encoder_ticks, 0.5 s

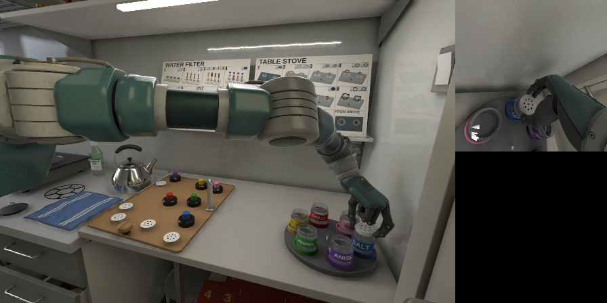R joints 87 69 -115 52 70 -82 115, 427 -695 957, -1 -1 -100, -58 -81 1, 45, tips 15 16 125, 24 76 126, 6 75 126, -10 41 58, -22 42 53. Torso joints 783. Base. Camera -174 -502 1303, 92 29 -27, 31 -95 0
3040,2829,744,2638,2846,1116,3362,45,15,16,125,24,76,126,6,75,126,-10,41,58,-22,42,53,783,0,0,2048

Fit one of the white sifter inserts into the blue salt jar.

3072,2835,759,2670,2832,1073,3367,59,15,10,125,24,84,126,6,84,126,-10,40,63,-21,40,56,783,0,0,2048
